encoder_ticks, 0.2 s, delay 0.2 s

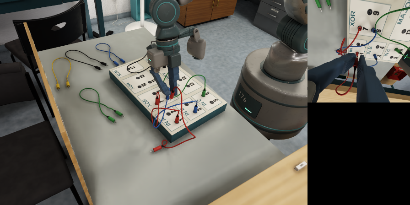R joints 4 27 103 17 56 -109, 548 25 911, -7 25 -97, -99 -9 5, 10. Torso joints 94. Base. Camera 822 518 1402, -28 -66 -70, -93 37 3
2091,2358,3218,2240,2684,808,10,94,0,0,2048

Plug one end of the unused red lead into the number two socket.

2137,2437,3231,2331,2651,701,0,95,0,0,2048
